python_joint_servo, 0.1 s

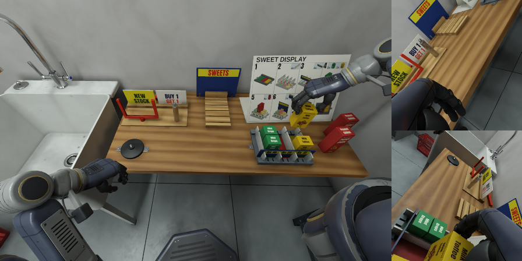R joints 74 90 -82 56 123 -95 -87, 456 -465 201, 1 1 -100, 30 95 1, 45, tips 15 14 124, 24 74 125, 6 75 125, -10 42 56, -22 42 51. L joints 29 3 -5 133 36 -113 -42, 332 199 102, 0 0 -100, -77 64 0, 14, tips 15 -32 124, 24 -61 126, 7 -60 125, -10 -40 66, -22 -40 59. Torso joints 539. Base. Camera 107 -14 614, 61 -10 -78, -16 -99 0
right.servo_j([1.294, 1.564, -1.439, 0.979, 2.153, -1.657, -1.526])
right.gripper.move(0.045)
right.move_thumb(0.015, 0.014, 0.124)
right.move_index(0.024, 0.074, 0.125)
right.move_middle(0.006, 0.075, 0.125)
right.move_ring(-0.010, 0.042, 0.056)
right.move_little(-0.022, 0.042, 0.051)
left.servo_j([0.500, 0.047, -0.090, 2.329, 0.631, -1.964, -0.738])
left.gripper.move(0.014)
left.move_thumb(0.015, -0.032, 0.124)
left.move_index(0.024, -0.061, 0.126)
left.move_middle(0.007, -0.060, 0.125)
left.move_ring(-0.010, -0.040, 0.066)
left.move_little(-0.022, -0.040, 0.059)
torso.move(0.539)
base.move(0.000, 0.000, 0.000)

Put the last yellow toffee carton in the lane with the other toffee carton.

right.servo_j([1.221, 1.561, -1.471, 0.792, 2.128, -1.765, -1.734])
right.gripper.move(0.030)
right.move_thumb(0.015, 0.027, 0.123)
right.move_index(0.023, 0.068, 0.124)
right.move_middle(0.006, 0.068, 0.123)
right.move_ring(-0.010, 0.042, 0.057)
left.servo_j([0.500, 0.048, -0.088, 2.330, 0.632, -1.967, -0.737])
left.move_ring(-0.010, -0.040, 0.065)
left.move_little(-0.021, -0.040, 0.059)
torso.move(0.538)
